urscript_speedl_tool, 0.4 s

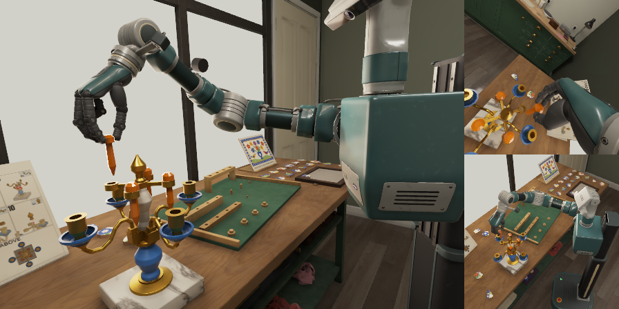R -247 47 498, 1 100 1, -66 1 -75, 17, tips 15 30 124, 24 61 126, 6 62 125, -10 43 56, -22 42 50. Base. Camera 399, -1 19 98, 100 4 0

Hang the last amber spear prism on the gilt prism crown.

speedl(in_tool([0.022, 0.022, 0.005, -0.02, 0.01, -0.02]), a=5)
rq_move(250)
set_thumb([0.004, 0.000, 0.000])
set_index([0.000, 0.000, 0.000])
set_middle([0.000, 0.000, 0.000])
set_ring([0.000, 0.000, 0.000])
set_little([0.000, 0.000, 0.000])
set_base([0.000, 0.000, 0.000])
